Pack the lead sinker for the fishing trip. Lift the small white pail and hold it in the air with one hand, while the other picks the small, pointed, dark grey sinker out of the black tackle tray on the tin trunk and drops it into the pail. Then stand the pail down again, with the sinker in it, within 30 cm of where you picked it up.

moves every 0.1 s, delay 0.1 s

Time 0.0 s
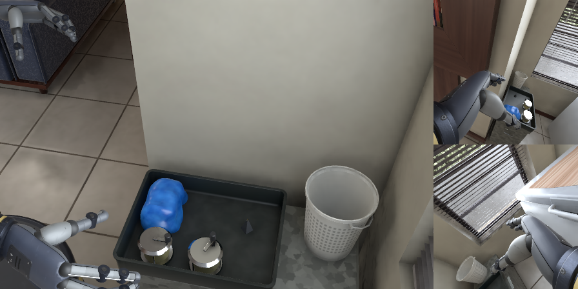C544 R465634339581537545549500413096t515488623i521606624m504606625r487607622l472604602e437559297 L407636468547555431412520457096t515512623i521394624m504394625r487393622l472396602e283624496

hold
R501500500
R504501501503502499500
R510504501506504498500
R516507502510507497500
R523508503515510496500
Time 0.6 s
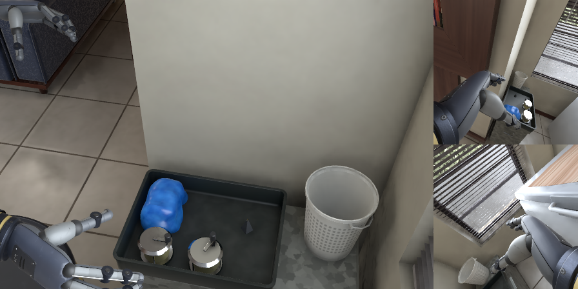C544 R468635340584532544545505411096t515488623i521606624m504606625r487607622l472604602e435562296 L407636468547555431412520457096t515512623i521394624m504394625r487393622l472396602e283624496

R531509504520513495500
R537510504525516494500
R543509505530518493500
R548508505535521492500
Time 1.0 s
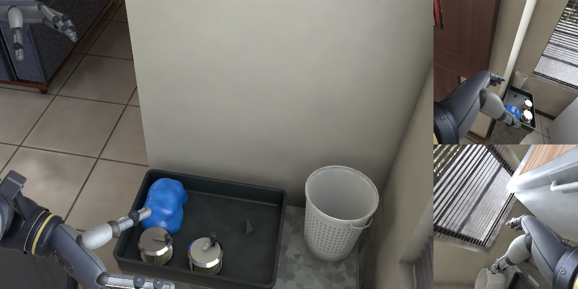C544 R483638341594512533528531409096t515488623i521606624m504606625r487607622l472604602e432575295 L407636468547555431412520457096t515512623i521394624m504394625r487393622l472396602e283624496

R551507504540525492500e492544505
R552507504545527492500e493547510
R552507504550529492500e496547516
R551507507556530493500e498548523
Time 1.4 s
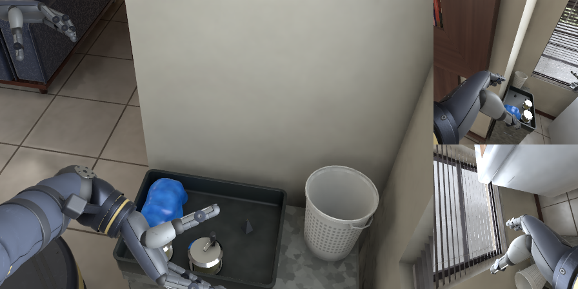C544 R505640341599490495505579439096t515488623i521606624m504606625r487607622l472604602e430595299 L407635468547555431412520457096t515512623i521394624m504394625r487393622l472396602e283624496

R548510510560532494500e501547530
R544512515563533494500e504545536
R540514523566533496500e506541542
R536515531568533498500e507537546
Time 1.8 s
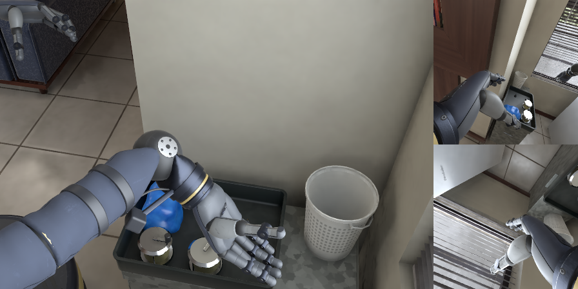C544 R523644344587504451502599512096t515488623i521606624m504606625r487607622l472604602e431610310 L407636468547555431412520457096t515512623i521394624m504394625r487393622l472396602e283624496

R532513540569532500500e508531550
R528510549568531502500e508526552
R525505555566529505500e508520553
R522500558564527507500e508515553
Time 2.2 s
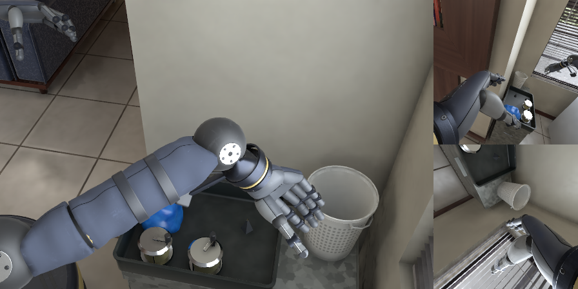C544 R537653363555569452533535588096t515488623i521606624m504606625r487607622l472604602e435626337 L407636468547555431412520457096t515512623i521394624m504394625r487393622l472396602e283624496

R519495559560524509500e507511551
R516492557555520511500e506506548
R513489553549517511500
R510488547543515511500
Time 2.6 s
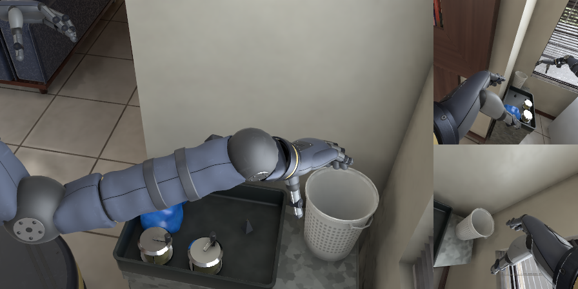C544 R543652387536593504559474576096t515488623i521606624m504606625r487607622l472604602e437628353 L407636468547555431412520457096t515512623i521394624m504394625r487393622l472396602e283624496

R507489539536512510500
R505490531528508508500
R504492522520505506500
R503495514513503504500
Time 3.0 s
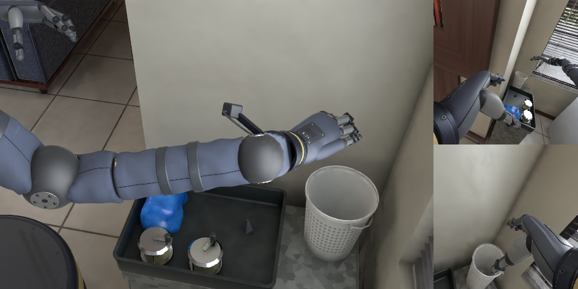C544 R546647406527584548576451542096t515488623i521606624m504606625r487607622l472604602e438628367 L407636468547555431412520457096t515512623i521394624m504394625r487393622l472396602e283624496

R501498506506502502500
R500499501
hold
hold
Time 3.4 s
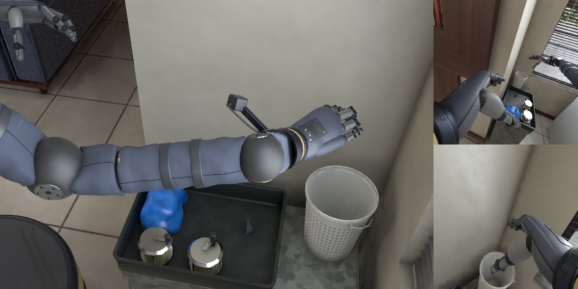C544 R547646410525578557580450534096t515488623i521606624m504606625r487607622l472604602e439628370 L407636468547555431412520457096t515512623i521394624m504394625r487393622l472396602e283624496

hold
R500502500 L500502500
R500507500e500507503 L500507500e500507500
R500514500e500515503 L500514500e500515500
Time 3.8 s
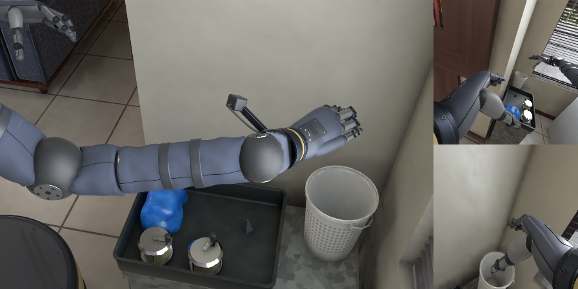C544 R547646410525578557580450534096t515488623i521606624m504606625r487607622l472604602e439628370 L407636468547555431412520457096t515512623i521394624m504394625r487393622l472396602e283624496

R500520501e500520501 L500520500e500520500
R500525500e500521500 L500525500e499520500
R500525499e500521500 L500525500e499520500
R500522500e500521500 L500522500e500521500
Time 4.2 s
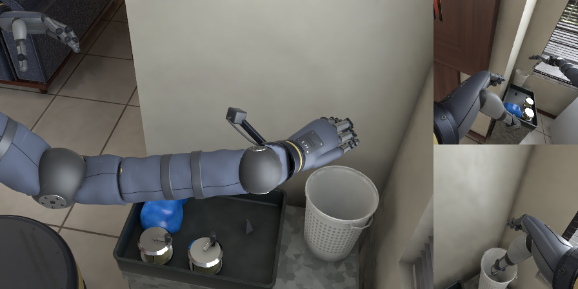C544 R547656410525579557580450534096t515488623i521606624m504606625r487607622l472604602e438637371 L407646468547555431412520457096t515512623i521394624m504394625r487393622l472396602e283633496

R500521500e500521500 L500522500e500521500
R500520500e500521500 L500520500e500521500
R500520500e500521500 L500519500e500521500
R500521500e500521500 L500521500e500521500
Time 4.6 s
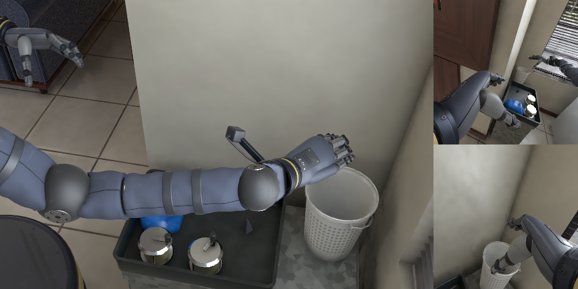C544 R547664410525578557580450534096t515488623i521606624m504606625r487607622l472604602e438644371 L407654468547555431412520457096t515512623i521394624m504394625r487393622l472396602e283640496

R500521500e500521500 L500522500e500521500
R500520500e500521500 L500520500e500521500
R500520500e500521500 L499520500e500521500
R500520500e500521500 L500521500e500521500
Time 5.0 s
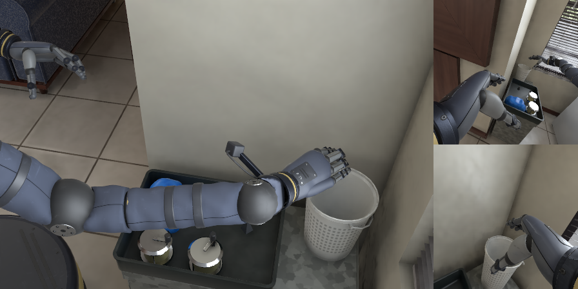C544 R547673410525578557580450534096t515488623i521606624m504606625r487607622l472604602e438653371 L407663468547555431412520457096t515512623i521394624m504394625r487393622l472396602e283649496

R500520500e500521500 L500521500e500521500
R500517500e500521500 L500517500e500521500
R500512500e500518500 L500511500e500519500
L500505500
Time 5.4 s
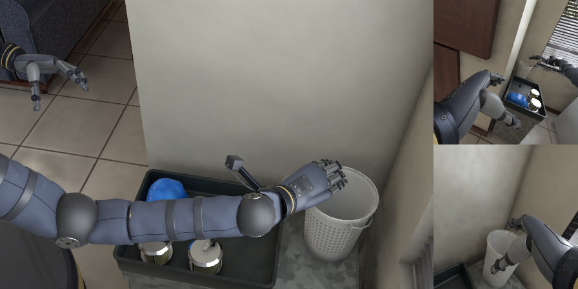C544 R547682410525578557580450534096t515488623i521606624m504606625r487607622l472604602e438664371 L407672468547555431412520457096t515512623i521394624m504394625r487393622l472396602e283660496

hold
hold
hold
hold
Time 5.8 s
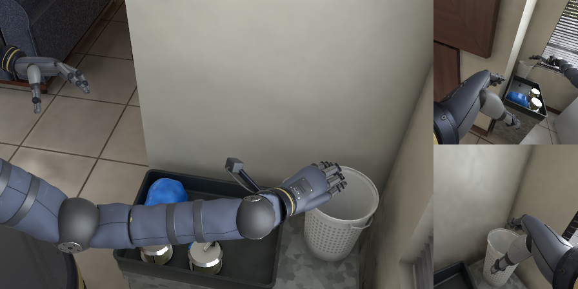C544 R547682410525578557580450534096t515488623i521606624m504606625r487607622l472604602e439664371 L407672468547555431412520457096t515512623i521394624m504394625r487393622l472396602e284661496

R501505500t500504501i500496501m500496500r500496500l500497502
R503511501t500512501i500488501m500488500r500488500l500491505
R507520502t500511501i500488501m500488500r500488500
R508527502t500513500i500488500m500488500r500488500l501491504
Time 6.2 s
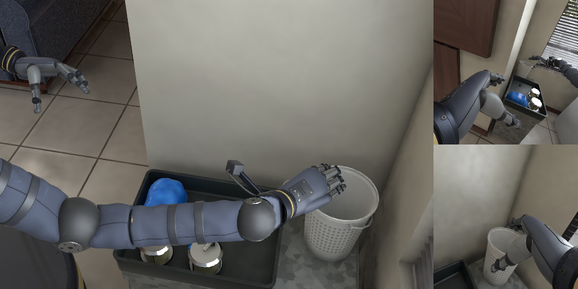C544 R548686411525578557580450534088t515495624i521597626m504599625r488599622l472599605e440663371 L407673468547555431412520457096t515512623i521394624m504394625r487393622l472396602e283661496

R507529502t500512500i500489500m500488500r500488500l501490503
R504527501t500512500i500489500m500488500r500488500l501491502
R502521500t500514500i500489500m500488500r500488500l500488501
R501514500t500512500i500489500m500488500r500488500l500487500
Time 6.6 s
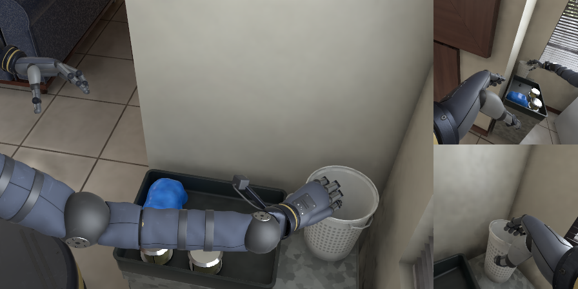C544 R551698412525578557580450534059t515510624i521583626m504584625r488584622l473587609e443660371 L407673468547555431412520457096t515512623i521394624m504394625r487393622l472396602e283661496

R500507500t500510500i500488500m500488500r500488500l500488500
Rt500507500i500495500m500495500r500495500l500495500
Rt500502500i500495500m500495500r500496500l500497500
Rt500503500i500498500m500498500
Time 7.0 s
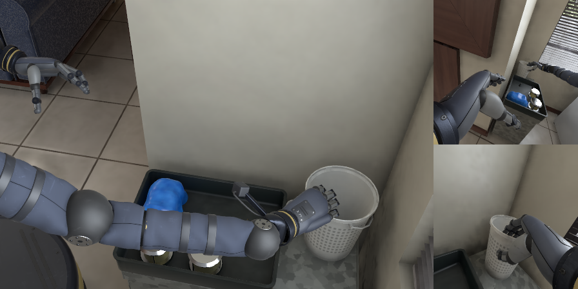C544 R551700411525578557580450534036t515521624i521572626m504573625r488573622l473575609e444660371 L407673468547555431412520457096t515512623i521394624m504394625r487393622l472396602e283661496

Rt500503499i500495499r500493500l500493500
Rt500504500i500494500m500495500r500495500l500495500
Rt500504500m500495500r500495500l500495500
Ri500496500m500495500r500495500l500495500
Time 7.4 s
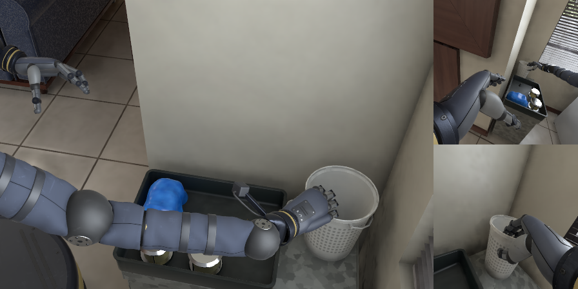C544 R551700411525578557580450534028t515525624i521567625m504569625r488567622l473569609e444660371 L407673468547555431412520457096t515512623i521394624m504394625r487393622l472396602e283661496

Rt500504500i500495500m500495500r500495500l500495500
Rt500504500i500494500m500495500r500495500l500501500
Rt500504500m500495500r500494500l500502500
Rt500504500i500494500m500495500r500495500l500503500
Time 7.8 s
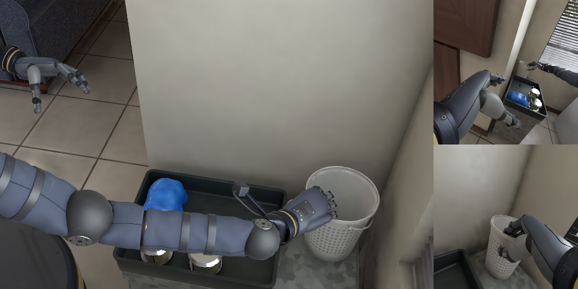C544 R551700412525578557580450534018t515529624i521561626m504562625r488561622l473566609e444660371 L407673468547555431412520457096t515512623i521394624m504394625r487393622l472396602e283661496

Rt500504500i500494500m500495500r500494500
Rt500505500i500499500m500495500r500494500
Rt500505500m500494500r500494500
Rt500505500m500494500
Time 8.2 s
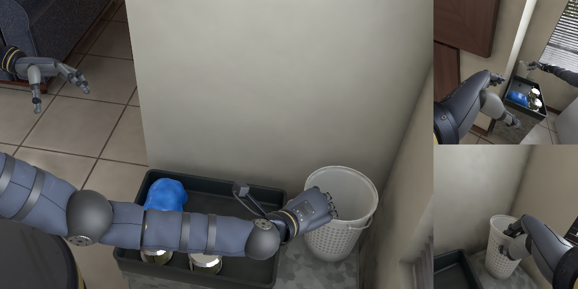C544 R551700411525578557580450534008t515534624i521557626m504556626r488554622l472568609e444660371 L407673468547555431412520457096t515512623i521394624m504394625r487393622l472396602e283661496

Rt500505500m500495500
Rt500502500i500498500m500499500r500498500
Rt500509497i500493498m500498499r500498500
Rt501513495i500491497m500498498l500499500
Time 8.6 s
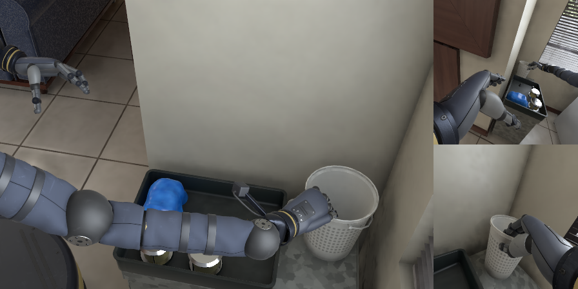C544 R551700412525578557580450534003t516537625i521558626m504552626r488551622l472568609e444660371 L407673468547555431412520457096t515512623i521394624m504394625r487393622l472396602e283661496

hold
Rt501514495i499490497m500496499r500497499
Rt501516493i499489496m500496498
Rt501519492i499487495m500495498r501496498l501499500
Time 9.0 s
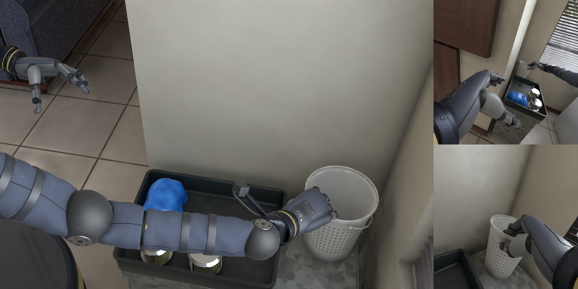C544 R551700411525579557580450534000t516539624i521557626m504550625r487550622l472568609e444660371 L407673468547555431412520457096t515512623i521394624m504394625r487393622l472396602e283661496

Rt501520492
R500499500i499487495 Lt500496501i500504501m500504500r500504500l500503502
R500493500500499500500t501521491m501496498l500499500 L502498498501501499500t500489501i500512501m500512500r500512500l500509505
R500485500500497500500t501522491 L504497495502502499500i500512501m500512500r500512500
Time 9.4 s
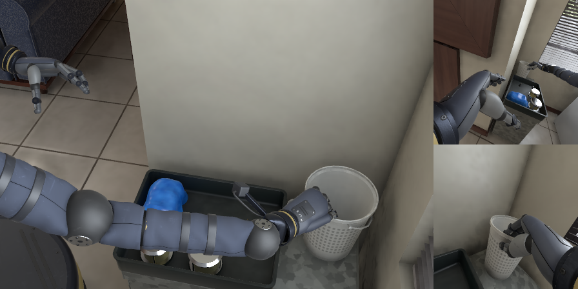C544 R551700412525578557580450534000t516539624i521556626m504549624r488549622l473567609e444660371 L407673468547555431412521457096t515510624i521397625m504396625r487395622l472397603e284661496

R499472499500495500500t501523490i499485494 L508494491503505498500t500487500i500512500m500512500r500512500l501509504
R497460499500494500500t501525488i499483493m500495497l500499500 L512491487504507497500t500488500i500511500m500512500r500512500l501509503
R494451499500492500500t501526488i499482493m500494497 L517489484506509496500t500487500i500511500m500512500r500512500l501509502
R489448499500491500500l501498500 L520487480507510496500t500494500i500502500m500502500r500507500
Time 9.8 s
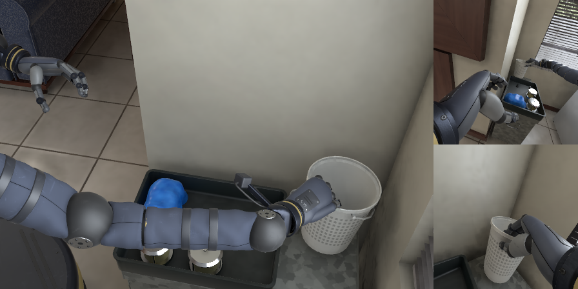C544 R550689411521579558578450539000t517540624i521557626m504549624r488548621l473567609e444660369 L410670464544556430410525464071t515496624i521411626m504410625r488409622l473408608e289663498

R480452498501490500500i498482492 L522486479507511495500t500485499i500506499m500503499r500504500l500505500
R468460498501489500500 L521486478508511495500t500498500i500502500m500501500
R458473497500489500500e483516493 L521486478508511495500t501488499i500508500m500506500
R450485496500489500500 L521485478508512494500t500505500i500500501m500503500
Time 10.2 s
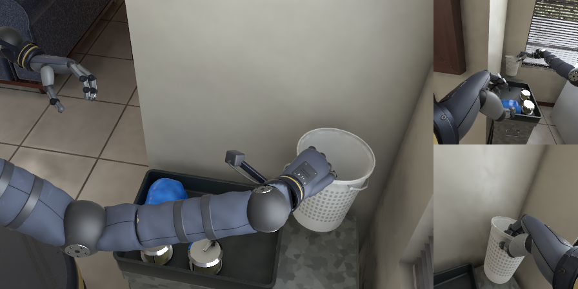C544 R539668411512579560570450551000t516540624i518556626m503549624r488548621l473565609e441663365 L420664454536562430408535484051t515484624i521419625m504416625r488418622l473416609e308668501

R447494497501490500500 L522485478508512494500i500499500
R446498497501490500500 L522485478508511495500
R445500496501490500500 L521486478508511495500
R445500496501491501500t500525488i502482492l499499500 L521485478507511495500
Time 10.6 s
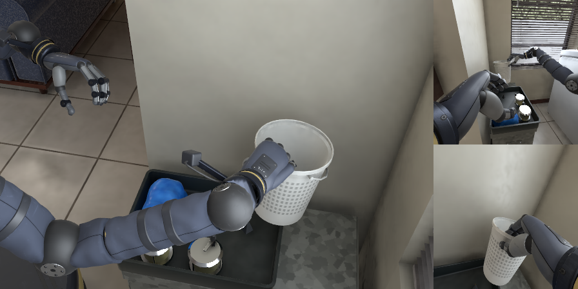C544 R516665409504579561562450560000t516541624i518556626m503549624r488548621l473565609e428672360 L430658445529568433410543505053t515487624i521419625m504419625r488418622l473416609e327668504

R445500497501491501500e468516493 L521485478507511495500
R446500497501490500500e468514494 L522485478508511495500
R446500496501490500500t499525488r500498499l500498500e467511483 L521486479508511495500
R445500496500491500500e466508474 L520486479507511495500
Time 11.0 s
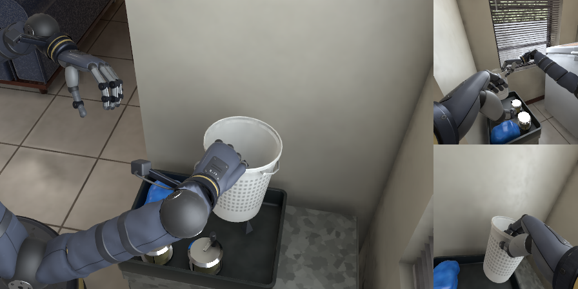C544 R493665408496579562554450568000t517540624i520556626m503549625r488548621l472564609e413679355 L439652435523574436416548525054t515488624i521419625m504419625r488418622l473416609e346665503

R445500497500491500500e465507478 L518488481506510495500
R446500497501490501500e466506483 L515490485505508496500
R450500497501491501500e468502475 L510493490504505497500
R455500497501492500500t498525488l501498500e470500476 L506495494502503498500
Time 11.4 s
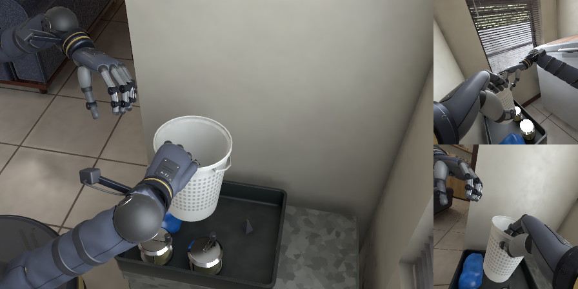C544 R472665406489579560546450574000t517540624i520556626m503549625r488548621l472563609e402681349 L445648428519578440423550539054t515488624i521419625m504419625r488418622l473416609e357661502

R467500498501494500500 L502498497
R480500499
R491500500500498500500 L500500500
hold
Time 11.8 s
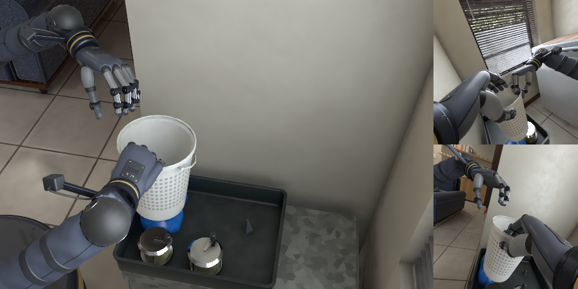C544 R457665405484579560540450577000t517540624i520556626m503549625r488548621l473562610e392681342 L447647427519578441425550542054t515488624i521419625m504419625r488418622l473416609e360660501

hold
hold
R500500500501500500500 L502504500500500501500t500495500i500504500m500504500r500504500l500505500
L505510499500500502500i500505500r500505500l500506500
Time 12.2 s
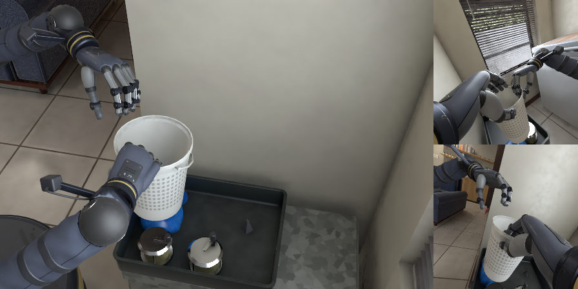C544 R456665405483579559539450577000t517540624i520556626m503549625r488548621l473562610e392681342 L447647427519578441425550542054t515488624i521419625m504419625r488418622l473416609e360660501

L508519497499500503500t500495500i500505500m500504500r500505500l500506500
L510527496499500503500t500496500i500505500m500504500r500505500l500506500
Rt497525488m501494496 L508529497499500502500t500496500i500505500m500504500r500505500l500506500
L504527498i500505500m500504500r500505500l500505500
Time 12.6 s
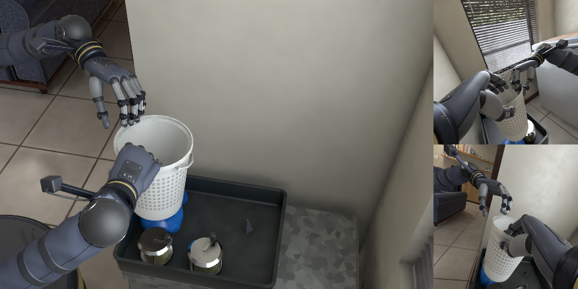C544 R456665405483578560540450577000t517540624i520556626m503549625r488548621l473562610e392681342 L450656425515578440423547542042t515482624i521425625m504424625r488424622l473424609e360662498

L502520499t500497500i500505500m500504500r500505500l500505500
L501514500t500497500i500505500m500504500r500505500l500505500
L501507500t500496500i500505500m500504500r500505500l500505500
Li500505500m500504500r500505500l500505500
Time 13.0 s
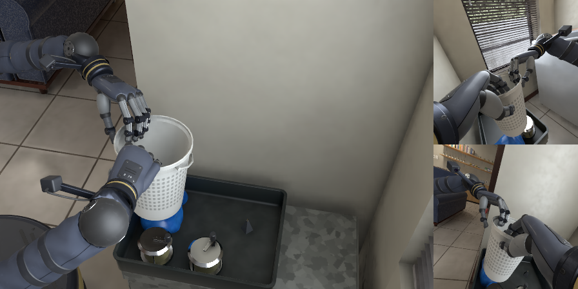C544 R456665405483578560540450577000t517540624i520556626m503549624r488548621l473562610e392681342 L451664425515578440422547542034t515479624i521430625m504429625r488430622l473430609e358664497

Lt500496500i500505500m500504500r500505500l500505500
Rt496524488r500499499 Lt500496500i500505500m500504500r500505500l500505500
Lt500496500i500505500m500504500r500505500l500504500
Lt500496500i500505500m500504500r500505500l500500501
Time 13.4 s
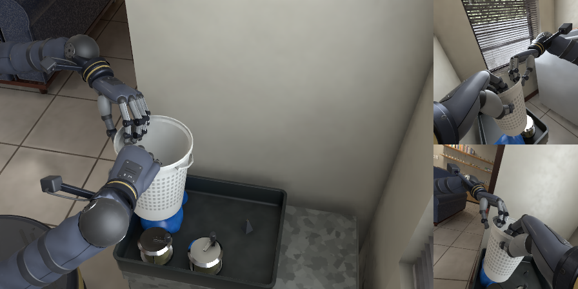C544 R456665405483578560540450577000t516540624i520556626m503549624r488548621l473562610e392681342 L451664425515578440422547542023t515474624i521437626m504434625r488436622l473437609e358664497

Lt500496500i500506500m500504500r500505500l500498500
Lt500496500i500506500m500504500r500505500l500498500
Lt500496500i500506499m500504500r500505500
Lt499496500i500505499m500504500r500505500
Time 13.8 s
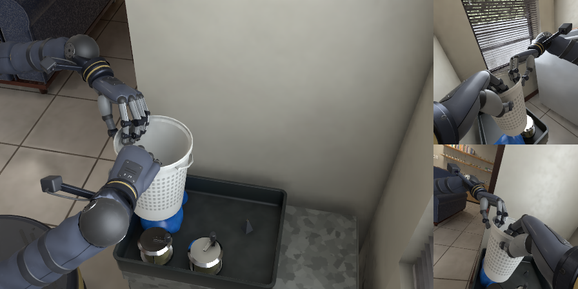C544 R456665405483578560539450577000t516540624i520556626m503549624r487548621l473562610e392681342 L451664425515578440422547542013t516469624i521443626m504439625r488442622l473436609e358664497

Lt499496500i500501499m500504500r500505500
Lt500496500m500504500r500504500
Lt500496500m500504500
Lt500499500m500504500
